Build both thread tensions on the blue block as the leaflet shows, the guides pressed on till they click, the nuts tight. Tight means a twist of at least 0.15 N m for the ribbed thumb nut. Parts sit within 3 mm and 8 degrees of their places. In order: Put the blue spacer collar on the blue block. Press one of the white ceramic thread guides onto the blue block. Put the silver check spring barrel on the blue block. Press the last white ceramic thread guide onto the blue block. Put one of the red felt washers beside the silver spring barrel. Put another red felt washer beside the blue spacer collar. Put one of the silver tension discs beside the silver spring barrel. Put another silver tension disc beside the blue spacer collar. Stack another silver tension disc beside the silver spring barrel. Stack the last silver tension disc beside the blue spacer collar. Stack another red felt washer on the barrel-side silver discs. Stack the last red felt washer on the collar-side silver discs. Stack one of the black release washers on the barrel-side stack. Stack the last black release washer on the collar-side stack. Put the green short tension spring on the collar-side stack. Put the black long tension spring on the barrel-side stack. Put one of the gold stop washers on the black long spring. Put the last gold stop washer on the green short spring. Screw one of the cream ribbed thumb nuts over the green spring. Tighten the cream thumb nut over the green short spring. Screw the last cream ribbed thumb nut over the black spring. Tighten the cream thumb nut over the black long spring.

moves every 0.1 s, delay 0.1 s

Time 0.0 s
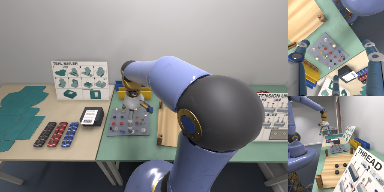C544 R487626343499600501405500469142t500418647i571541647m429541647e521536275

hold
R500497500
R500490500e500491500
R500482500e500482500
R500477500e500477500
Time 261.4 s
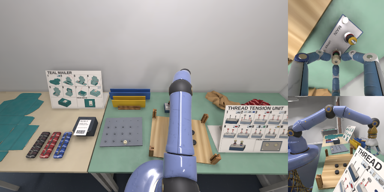C544 R563680417500600500483500598030t500477632i520511632m480511633e536590346

R500500501500447501500
R500499500500447501500
R499500500499446501500
R500500500500446500500
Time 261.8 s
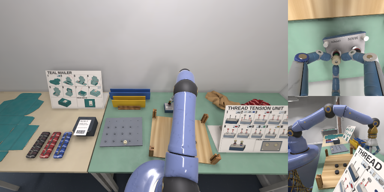C544 R563680417500600500424500565030t500477632i520511632m480511633e541589345

R500500500500447500500
R500499499500447501500e506499498
R500500499499447501500
R499500500500446501500
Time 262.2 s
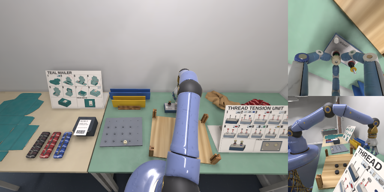C544 R563680417500600500401500484030t500477632i520511632m480511633e544589344

R499500501500446501500
R500499500500450500500
R500500500500468500500
hold
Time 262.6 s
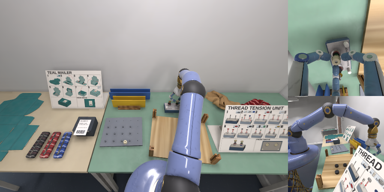C544 R563680417500600500440500420030t500477632i520511632m480511633e547589343

hold
hold
Rt500505501i496498501m505498500
hold
Rt500505500i496498500m505498500
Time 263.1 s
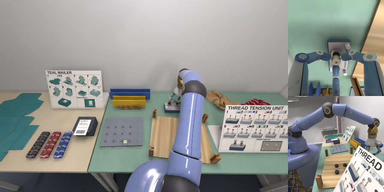C544 R563680417500600500449500414028t500478632i519511633m481511633e548589343

Rt500504500i495497500m505497500
Rt500499499i498499499m501499499
Rt500501498i495497497m504498497
R500500500t500504496i492496494m507496494
Rt500506496i490495493m509495494
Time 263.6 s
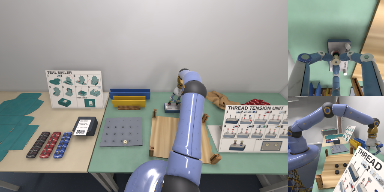C544 R563680417500600500449500414021t500482633i516509634m484509633e548589343

R500499500500511500500i491495494
R500499500500532500500
R500499500500548499500
R500499500500553499500
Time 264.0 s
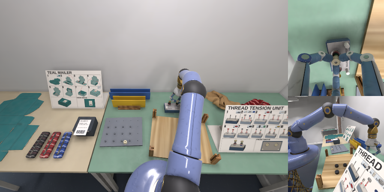C544 R563680417500600500432500426018t500483632i515508632m486509632e547589343

R500499500501554499500
R500499500501554499500
R500499500500553499500
R500499500500553500500
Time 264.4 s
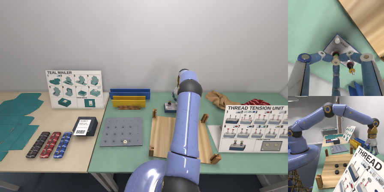C544 R563680417500600500401500485018t500483632i515508632m486509632e543588344

R499499500500554500500
R500499500500554499500
R500499501500554499500
R500499501500554499500
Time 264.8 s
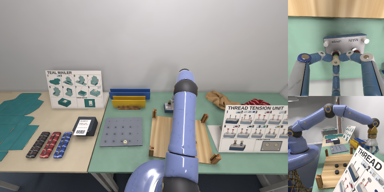C544 R563680417500600500425500567018t500483632i515508632m486509632e540589345

R500498501500553499500
R500498501501553499500i491497494m507494494
R500499501501554499500e489503503
R500499501501554500500
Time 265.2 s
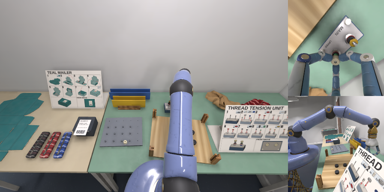C544 R563680418500600500493500600018t500482632i515507632m486508632e536590346

R500498501500553500500
R500498500500553499500
R501498501500554499500
R501498501501554499500
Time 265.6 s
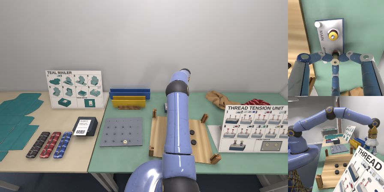C544 R563680418500600499565500576018t500482632i514508632m485507632e532592347

R501498501501553499500
R501498500501553499500
R501498500500554499500i493497496m509496494
R501498501500554499500
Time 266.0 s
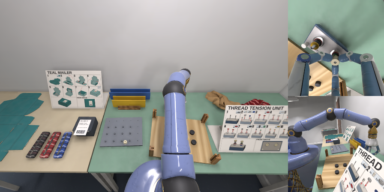C544 R563680418500600500600500508018t500482632i514508632m484507632e530593348

R501498501501554499500
R501498500501554499500e490505502
R501498500500554499500
R501498500500553499500
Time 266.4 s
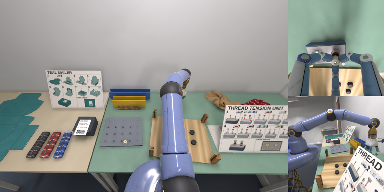C544 R563680418500600500582500443018t500482632i514508632m484508632e527595349

R501498500500553499500i494495495m510495493
R501498500500554499500
R501498500501542499500
R501498500501521500500t500504498
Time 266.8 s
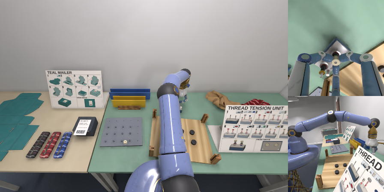C544 R563680417500600499509499400018t500483632i514508632m484509632e524598349

R501498500500506500500i492495495
hold
Rm509493493
Rt500502499i496498497m505497497
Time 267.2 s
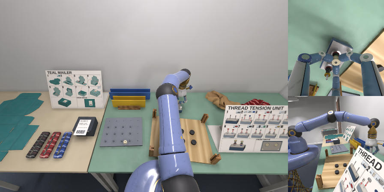C544 R563680417500600500490500401018t500483632i515508633m485509632e523598349

Rt500500499i499500500m501500500
Rt500499500i501500500m499501500
Rt500498500i501500500m499501500
Rt500497500i502500499m498501499
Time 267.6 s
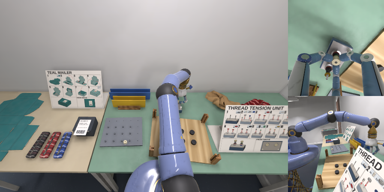C544 R563680417500600500490500401020t500482632i516509633m484510633e523598349

Rt500497500i502501499m498501499
Ri503502500m498501499
Rt500499500
R500500500t500499500
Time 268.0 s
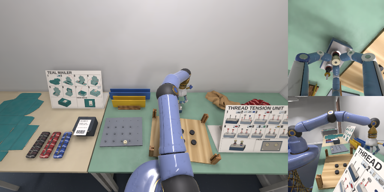C544 R563680417500600500490500400026t500479632i518510633m481511632e523598349

Ri501501500
R500500500500488500500
R500500500500468500500t500499501
R500500500500453501500
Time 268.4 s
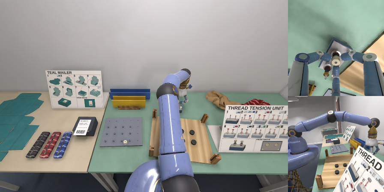C544 R563680417500600500496500400029t500478632i520511633m481512632e524598349

R500500500499447501500
R500500500499446500500
R500499500500446500500e503495499
R500499499500446501500
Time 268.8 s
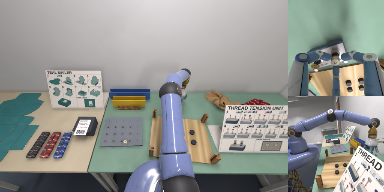C544 R563680417501600500571499429029t500478633i520511633m481512632e526596349

R500500500500447501500
R501500500499447501500
R500499500499446501500
R500499500500446501500
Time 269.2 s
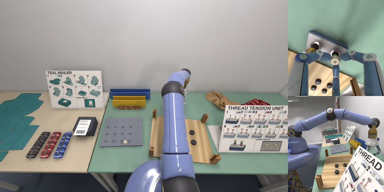C544 R563680417500600499600500499029t500478633i520511633m481512632e529594348

R500500499500447501500
R500500499500447501500
R500500500499447501500
R500499500500446500500e505498500
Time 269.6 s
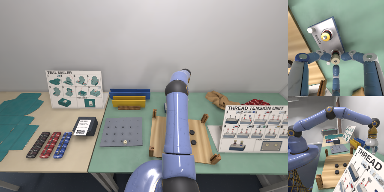C544 R563680417500600500572500570029t500478633i520511633m481512632e532591347

R500500500500446500500
R499499500500446501500
R500500500499447501500
R500500500499447501500
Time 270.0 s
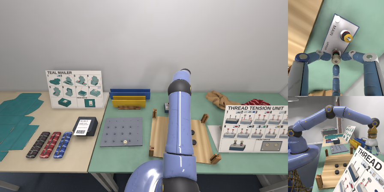C544 R563680417500600500502500600029t500478633i520511633m481512632e535590346

R499500500500447501500
R500499500500446501500
R500499500500446500500
R500500500500447500500
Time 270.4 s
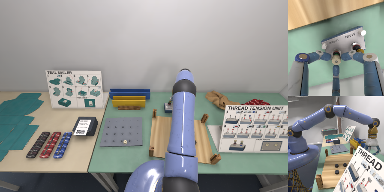C544 R563680418500600500431500572029t500478633i520511633m481512632e539590345

R500500500500447501500
R500500500499446501500
R500500500499446500500
R499500500500447500500
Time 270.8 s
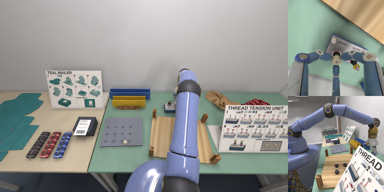C544 R563680418500600499400500503029t500478633i520511633m481512632e543589344

R500499499500447501500
R500499499500446501500e506499498
R500500500500446501500
R499500500500458501500
